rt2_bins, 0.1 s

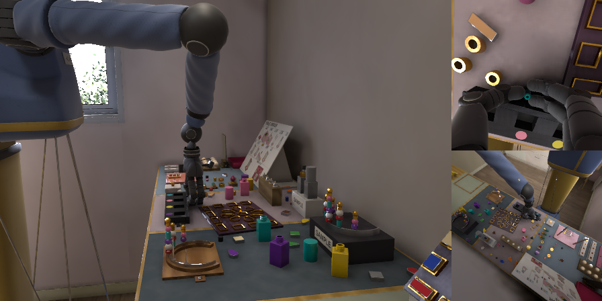R 566 -150 4, 0 3 -100, 13 -99 -3, 4, tips 0 -15 158, 15 10 159, -15 14 160. Camera 384 -1392 393, 24 96 -15, 97 -24 -1

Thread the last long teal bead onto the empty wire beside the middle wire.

0 128 128 128 128 128 128 255 128 128 128 128 128 128 128 128 128
